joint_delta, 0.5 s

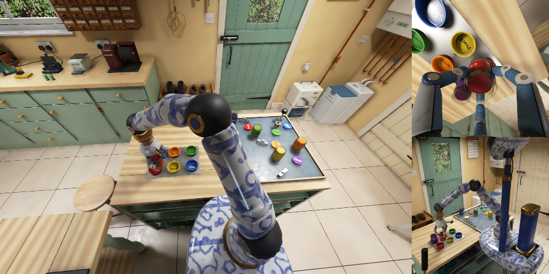R joints -29 36 24 93 -18 54 -51, 410 360 126, 1 0 -100, -35 94 0, 50, tips 0 -34 146, 29 16 146, -28 16 146. Torso joints 582. Base. Head -4 50. Camera 17 146 742, 64 -5 -77, -8 -100 0

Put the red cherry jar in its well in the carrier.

R469548500440485510500486t500514496i481489493m517490493 B500500500
